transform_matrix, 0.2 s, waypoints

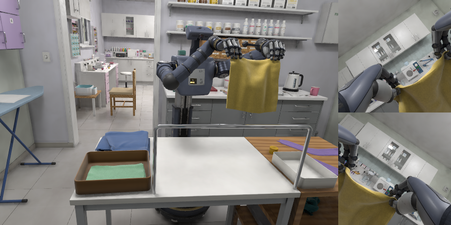R 630 -36 566, 71 1 -70, 70 -6 71, 0, tips 16 38 124, 28 51 125, 5 53 126, -12 50 120, -28 49 110. L 664 134 566, 66 -26 -70, -67 19 -71, 1, tips 16 -35 124, 22 -51 126, 5 -52 126, -12 -51 120, -27 -49 110. Base. Camera 1505 -626 614, -91 28 -31, 29 96 4
right matrix: 0.032 0.699 0.715 0.630 0.998 -0.056 0.010 -0.036 0.047 0.713 -0.699 0.566; gripper: 0.000; thumb: 0.016 0.038 0.124; index: 0.028 0.051 0.125; middle: 0.005 0.053 0.126; ring: -0.012 0.050 0.120; little: -0.028 0.049 0.110
left matrix: -0.322 -0.674 0.665 0.664 -0.945 0.193 -0.263 0.134 0.049 -0.713 -0.699 0.566; gripper: 0.001; thumb: 0.016 -0.035 0.124; index: 0.022 -0.051 0.126; middle: 0.005 -0.052 0.126; ring: -0.012 -0.051 0.120; little: -0.027 -0.049 0.110
base: 0.000 0.000 0.000

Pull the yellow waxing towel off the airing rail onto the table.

right matrix: 0.032 0.696 0.717 0.625 0.998 -0.056 0.010 -0.036 0.047 0.716 -0.697 0.568; thumb: 0.019 0.068 0.110; index: 0.020 0.036 0.119; middle: 0.005 0.044 0.121; ring: -0.012 0.051 0.120; little: -0.028 0.051 0.110
left matrix: -0.322 -0.664 0.675 0.660 -0.946 0.193 -0.261 0.134 0.043 -0.723 -0.690 0.568; thumb: 0.019 -0.067 0.110; index: 0.019 -0.033 0.117; middle: 0.005 -0.041 0.120
base: -0.053 0.000 -0.001
